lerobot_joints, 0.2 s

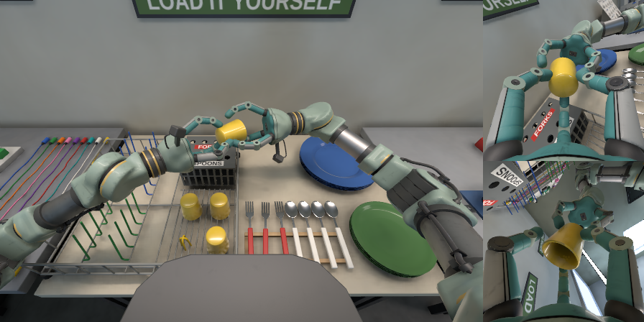R joints 63 29 -60 78 -53 74 51, 520 22 995, -22 97 -1, -48 -10 87, 68, tips 0 -44 146, 33 18 145, -38 22 146. L joints 42 48 -47 133 -151 35 -64, 495 50 1000, 59 -80 -8, -79 -60 11, 44, tips 0 31 145, 26 -12 146, -27 -14 146. Torso joints 283. Base. Head 0 46. Camera 107 0 1319, 69 0 -72, 0 -100 0
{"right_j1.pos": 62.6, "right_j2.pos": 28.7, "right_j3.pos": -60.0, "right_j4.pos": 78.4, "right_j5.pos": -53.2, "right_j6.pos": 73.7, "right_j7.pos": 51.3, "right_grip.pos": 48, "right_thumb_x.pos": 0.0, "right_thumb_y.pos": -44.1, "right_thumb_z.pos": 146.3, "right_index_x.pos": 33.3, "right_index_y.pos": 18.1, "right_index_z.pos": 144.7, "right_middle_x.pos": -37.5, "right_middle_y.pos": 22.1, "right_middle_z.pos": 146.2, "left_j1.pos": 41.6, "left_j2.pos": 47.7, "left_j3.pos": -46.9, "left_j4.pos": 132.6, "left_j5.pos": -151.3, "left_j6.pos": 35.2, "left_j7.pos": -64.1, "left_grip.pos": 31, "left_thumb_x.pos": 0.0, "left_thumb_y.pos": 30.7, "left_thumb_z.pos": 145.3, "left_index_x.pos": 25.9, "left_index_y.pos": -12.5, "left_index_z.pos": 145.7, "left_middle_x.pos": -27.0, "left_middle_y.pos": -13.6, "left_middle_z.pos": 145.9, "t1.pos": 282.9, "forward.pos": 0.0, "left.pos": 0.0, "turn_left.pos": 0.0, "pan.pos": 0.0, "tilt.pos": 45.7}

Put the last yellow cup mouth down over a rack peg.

{"right_j1.pos": 65.3, "right_j2.pos": 29.9, "right_j3.pos": -62.3, "right_j4.pos": 73.4, "right_j5.pos": -55.5, "right_j6.pos": 83.0, "right_j7.pos": 45.2, "right_grip.pos": 59, "right_thumb_x.pos": 0.0, "right_thumb_y.pos": -44.8, "right_thumb_z.pos": 146.3, "right_index_x.pos": 52.3, "right_index_y.pos": 33.1, "right_index_z.pos": 146.7, "right_middle_x.pos": -37.8, "right_middle_y.pos": 22.2, "right_middle_z.pos": 146.2, "left_j1.pos": 41.6, "left_j2.pos": 47.2, "left_j3.pos": -46.7, "left_j4.pos": 132.4, "left_j5.pos": -152.3, "left_j6.pos": 36.0, "left_j7.pos": -64.1, "left_grip.pos": 20, "left_thumb_x.pos": 0.0, "left_thumb_y.pos": 20.0, "left_thumb_z.pos": 142.1, "left_index_x.pos": 10.3, "left_index_y.pos": -5.8, "left_index_z.pos": 139.2, "left_middle_x.pos": -10.7, "left_middle_y.pos": -6.2, "left_middle_z.pos": 139.7, "t1.pos": 282.9, "forward.pos": -0.1, "left.pos": -0.2, "turn_left.pos": 0.0, "pan.pos": 0.0, "tilt.pos": 45.7}
